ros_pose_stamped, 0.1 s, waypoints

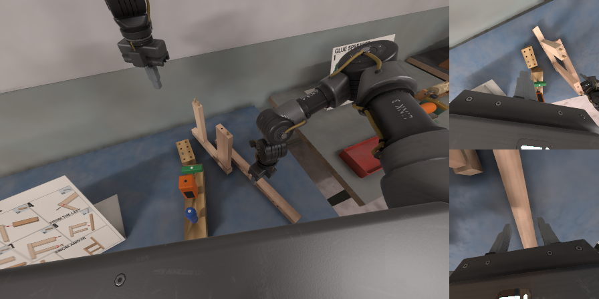R 373 -188 50, 0 0 -100, 52 -85 0, 54. L 599 140 357, -1 0 -100, -33 -94 0, 0. Base. Camera 121 -9 658, 55 -8 -83, -14 -99 0
right_pose: {position: {x: 0.3729, y: -0.1881, z: 0.0497}, orientation: {x: 0.963, y: 0.271, z: -0.003, w: 0.000}}
right_gripper: {position: 0.0542}
left_pose: {position: {x: 0.5988, y: 0.1403, z: 0.3570}, orientation: {x: -0.985, y: 0.170, z: 0.004, w: 0.000}}
left_gripper: {position: 0.0000}
base: {forward: 0.0000, left: 0.0000, turn_left: 0.000}

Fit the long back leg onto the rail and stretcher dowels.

right_pose: {position: {x: 0.3713, y: -0.1900, z: 0.0150}, orientation: {x: 0.963, y: 0.270, z: 0.000, w: 0.003}}
left_pose: {position: {x: 0.5988, y: 0.1392, z: 0.3571}, orientation: {x: -0.986, y: 0.167, z: 0.004, w: 0.001}}
